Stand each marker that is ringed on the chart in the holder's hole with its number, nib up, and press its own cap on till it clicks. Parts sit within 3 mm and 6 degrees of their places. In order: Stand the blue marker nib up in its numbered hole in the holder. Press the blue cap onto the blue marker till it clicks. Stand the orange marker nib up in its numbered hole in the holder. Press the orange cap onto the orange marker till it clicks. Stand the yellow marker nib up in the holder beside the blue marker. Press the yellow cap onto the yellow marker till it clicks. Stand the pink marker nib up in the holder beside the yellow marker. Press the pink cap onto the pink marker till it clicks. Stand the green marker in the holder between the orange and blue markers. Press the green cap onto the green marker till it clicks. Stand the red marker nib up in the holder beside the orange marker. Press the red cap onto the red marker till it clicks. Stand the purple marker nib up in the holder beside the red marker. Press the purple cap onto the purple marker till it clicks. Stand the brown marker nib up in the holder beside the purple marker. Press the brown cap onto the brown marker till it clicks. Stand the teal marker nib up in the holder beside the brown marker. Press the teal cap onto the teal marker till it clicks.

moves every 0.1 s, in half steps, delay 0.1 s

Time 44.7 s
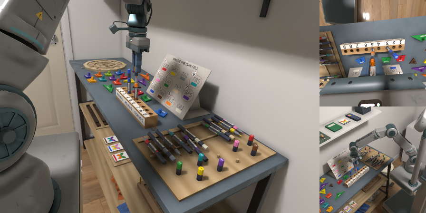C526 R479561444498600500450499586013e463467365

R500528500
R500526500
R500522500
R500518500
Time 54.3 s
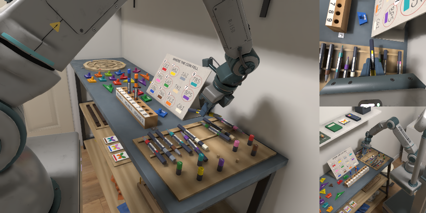C526 R537580406481592534573490568012e495469344

R406474493474482480500
R408474503476482479500
R410472510476484479500
R412472520478484478500
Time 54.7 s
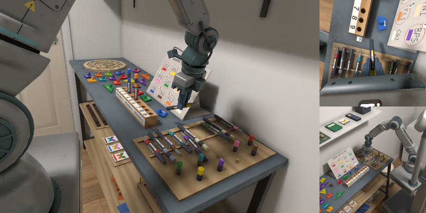C526 R517575406493599515562492578012e475460348

R415474530479484478500
R418476537479484478500
R422476542479484476500
R425476552481486475500
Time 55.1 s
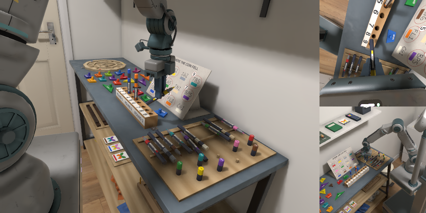C526 R499569413509600500551495586012e458457353

R428476555483486474500
R431478558484484474500
R432478560484484474500
R431478562486484473500
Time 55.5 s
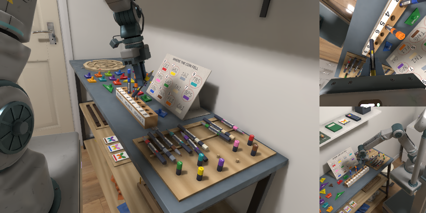C526 R484564426529595490540498591012e444461360

R434478566486484473500
R434480566488486472500
R437484569489486470500
R440488572489484470500
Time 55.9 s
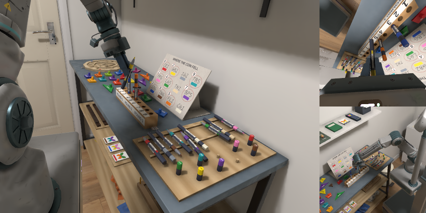C526 R469560440549586485530499596012e431470370

R447494578490484472500
R470514583492484471500
R495532582494484470500
R516540571495486474500
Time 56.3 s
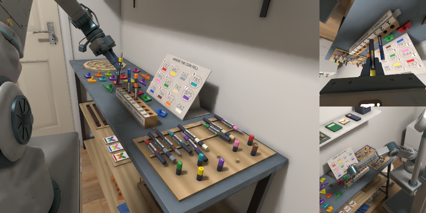C526 R462563457568572487518501598012e422487383

R525536553497490480500
R525528534500494487500
R517520519
R510510509
